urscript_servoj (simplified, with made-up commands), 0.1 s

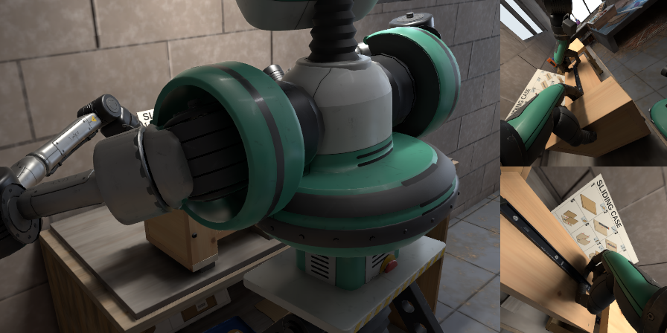R joints 116 68 -121 137 48 -80 71, 405 -244 1031, -1 -30 -96, 100 -1 0, 6, tips 17 31 109, 18 57 109, 6 45 62, -10 42 56, -22 42 51. L joints 68 45 -69 107 -76 59 140, 411 8 1038, -1 -19 -98, 3 98 -19, 63, tips 14 -6 124, 23 -84 125, 6 -84 125, -10 -42 56, -22 -42 51. Torso joints 335. Base. Camera -383 553 1454, 66 -64 -38, -70 -71 -3
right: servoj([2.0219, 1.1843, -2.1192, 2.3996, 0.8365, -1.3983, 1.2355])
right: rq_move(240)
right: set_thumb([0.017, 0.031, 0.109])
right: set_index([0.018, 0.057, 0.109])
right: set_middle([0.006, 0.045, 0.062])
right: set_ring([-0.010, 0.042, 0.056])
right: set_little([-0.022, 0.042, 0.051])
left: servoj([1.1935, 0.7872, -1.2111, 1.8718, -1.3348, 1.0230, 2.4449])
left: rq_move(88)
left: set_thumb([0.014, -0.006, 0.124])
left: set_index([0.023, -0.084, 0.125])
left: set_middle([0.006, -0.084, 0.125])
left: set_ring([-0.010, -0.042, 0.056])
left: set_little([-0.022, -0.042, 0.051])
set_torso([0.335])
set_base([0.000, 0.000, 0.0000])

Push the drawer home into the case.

right: servoj([2.0220, 1.1833, -2.1189, 2.4025, 0.8349, -1.4023, 1.2401])
right: rq_move(255)
right: set_thumb([0.019, 0.049, 0.095])
right: set_index([0.024, 0.036, 0.093])
right: set_middle([0.006, 0.044, 0.063])
right: set_ring([-0.011, 0.042, 0.056])
left: servoj([1.1828, 0.7991, -1.1995, 1.8810, -1.3164, 1.0126, 2.4304])
left: rq_move(127)
left: set_thumb([0.019, -0.049, 0.115])
left: set_index([0.022, -0.062, 0.123])
left: set_middle([0.005, -0.063, 0.120])
set_base([0.000, 0.000, -0.0001])
